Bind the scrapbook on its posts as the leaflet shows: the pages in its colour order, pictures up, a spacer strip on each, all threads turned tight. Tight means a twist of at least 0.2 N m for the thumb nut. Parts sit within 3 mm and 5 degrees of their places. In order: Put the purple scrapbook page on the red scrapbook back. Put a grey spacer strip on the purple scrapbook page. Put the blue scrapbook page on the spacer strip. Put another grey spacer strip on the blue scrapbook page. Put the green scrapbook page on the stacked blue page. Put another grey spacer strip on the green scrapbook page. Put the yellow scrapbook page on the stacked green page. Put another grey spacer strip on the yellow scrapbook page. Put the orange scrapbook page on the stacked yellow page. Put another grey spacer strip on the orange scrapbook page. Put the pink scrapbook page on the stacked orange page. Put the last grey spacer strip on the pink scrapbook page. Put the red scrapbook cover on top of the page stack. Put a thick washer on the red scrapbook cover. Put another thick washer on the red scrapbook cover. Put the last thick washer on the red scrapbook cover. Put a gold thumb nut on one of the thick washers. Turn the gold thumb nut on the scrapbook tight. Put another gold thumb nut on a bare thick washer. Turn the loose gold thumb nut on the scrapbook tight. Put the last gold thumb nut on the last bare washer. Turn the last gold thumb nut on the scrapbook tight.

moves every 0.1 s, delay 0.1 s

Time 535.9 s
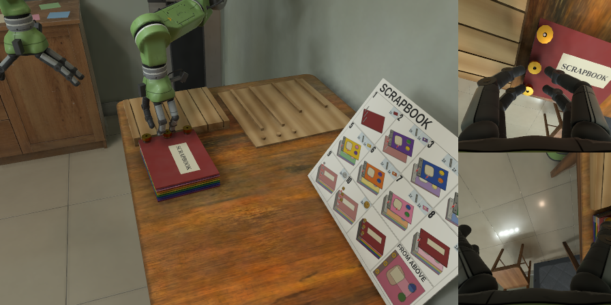C537 R374620476500600500600500505126t518400627i518603629m482601629r482397628e393565551 L451648472500600500559500419031t518523647i518477646m482477646r482523646e482579543

L501499500501497500500
L505499501501480500500
L509499500500462500500
L512500501500452500500
L512499501500451500500
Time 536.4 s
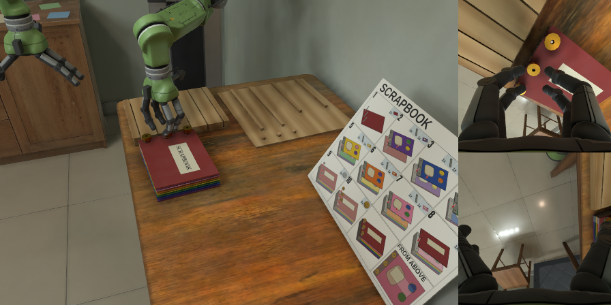C537 R374621476500600500600500505126t518400627i518603629m482601629r482397628e393565551 L454648471500600500584500446031t518523647i518477646m482477646r482523646e483578543

L512500501500450500500
L511499500500450500500
L507500501501450499500
L503499501501450499500r500501500
L501499500500450500500
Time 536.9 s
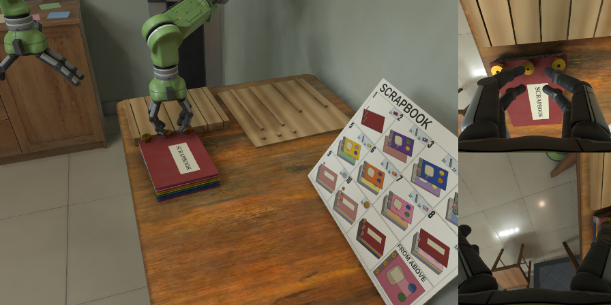C537 R375620476500600500600500505126t518400627i518603629m482601629r482397628e393565551 L458649471500600501594500533031t518523647i518477646m482477646r482523646e485575543

L501500501499454500500
L501503501498471499500
L500506502497489497500
L500508502497498496500
L500509502497500496500
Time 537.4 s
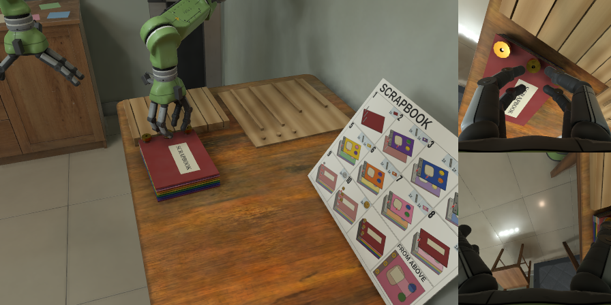C537 R375620476500600500600500505126t518400627i518603629m482601629r482397628e393565551 L458650471503600498564500577031t518523647i518477646m482477646r482524646e484573543

L500508501497500496500
L500507501497500497500
hold
hold
hold
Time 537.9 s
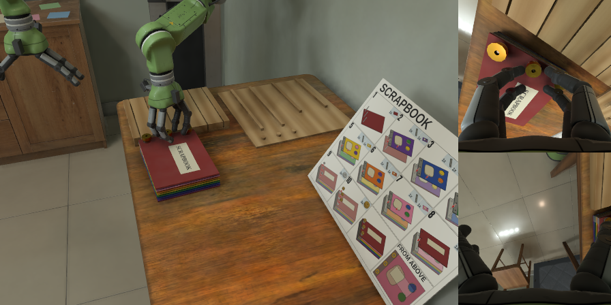C537 R374621476500600500600500505126t518400627i518603629m482601629r482397628e393565551 L458654471508600494564499577031t518523647i518477646m482477646r482524646e483575545

hold
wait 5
L500500501500505500500
L499500500500511500500
L498500500499513500500
L498500500499512500500
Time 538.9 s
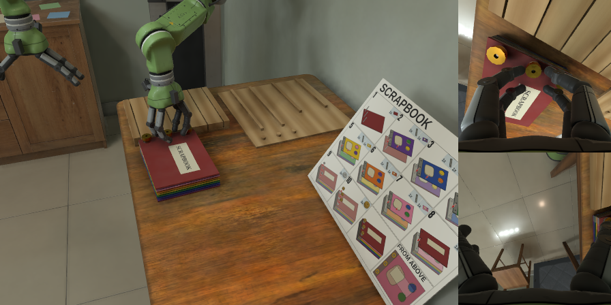C537 R375621476500600500600500505126t518400627i518603629m482601629r482397628e393565551 L458654471507600493573500568031t518523647i518477646m482477646r482524646e483576545

L499500501500507500500
hold
hold
Lt500497500i500502500m500503500r500498500
Lt500495500i500505500m500505500r500496500
Lt500495500
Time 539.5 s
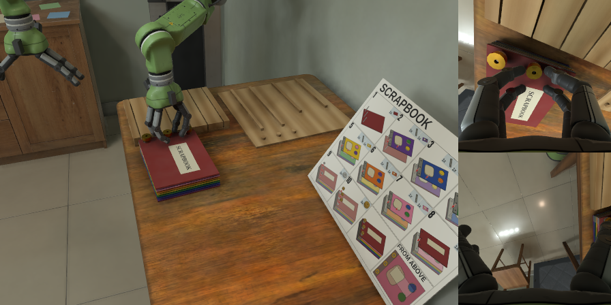C537 R374621476500600500600500505126t518400627i518603629m482601629r482397628e393565551 L457654471507600493577499564029t518522647i518478646m482478646r482523646e483576545

Lt500495500i500505500m500505500r500496500
Lt500495500i500499500m500505500r500496500
Lt500500499i500499500m500505500r500496500
Lt500500499m500505500r500496500
Lm500505500r500496500
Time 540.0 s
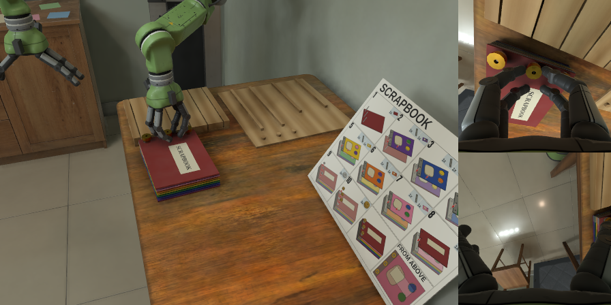C537 R375620476500600500600500505126t518400627i518603629m482601629r482397628e393565551 L457654471507600493577499564025t518518647i518478647m482486647r482516646e483576545

Lm500504500r500496500
Lr500496500
Li500502499m500501500r500498500
Lt500495499i500508498m500506498r500495498
Lt500493497i500512496m500510495r500492496
